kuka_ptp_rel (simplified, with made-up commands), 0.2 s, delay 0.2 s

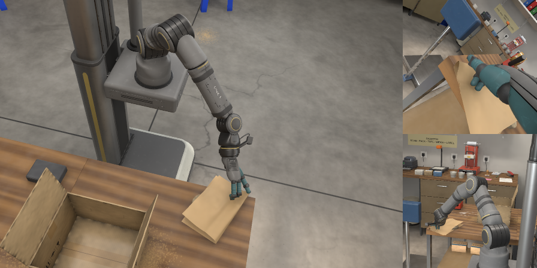R joints 56 41 21 101 -102 33 114, 439 -389 -6, 3 -18 -98, 34 -92 18, 0, tips 54 80 67, 19 68 88, 4 72 93. Torso joints 473. Camera 382 -987 998, -7 62 -78, 97 22 9

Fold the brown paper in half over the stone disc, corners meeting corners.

PTP_REL {A1 -2.02, A2 4.93, A3 0.56, A4 -9.08, A5 4.98, A6 4.12, A7 -4.54}
